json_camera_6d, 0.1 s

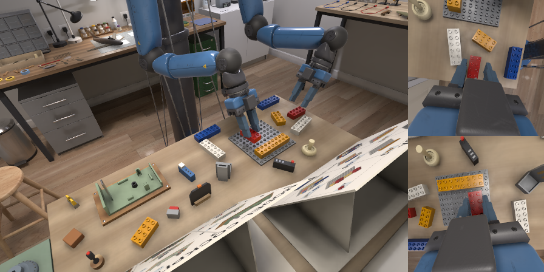R 151 -17 708, 36 88 30, -79 46 -41, 30. L 347 -128 813, -36 85 39, -53 -53 66, 41. Base. Camera 530, -8 -75 -66
{"right": {"position": [0.151, -0.017, 0.708], "rotation": [0.505, 0.090, -0.859, -0.787, 0.458, -0.414], "gripper": 0.030}, "left": {"position": [0.347, -0.128, 0.813], "rotation": [-0.768, -0.028, -0.640, -0.533, -0.526, 0.663], "gripper": 0.041}, "base": [0.000, 0.000, 0.000]}

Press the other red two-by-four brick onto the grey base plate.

{"right": {"position": [0.150, -0.006, 0.708], "rotation": [0.473, 0.111, -0.874, -0.819, 0.423, -0.389], "gripper": 0.020}, "left": {"position": [0.347, -0.128, 0.813], "rotation": [-0.768, -0.028, -0.640, -0.533, -0.527, 0.662], "gripper": 0.041}, "base": [0.000, 0.000, 0.000]}
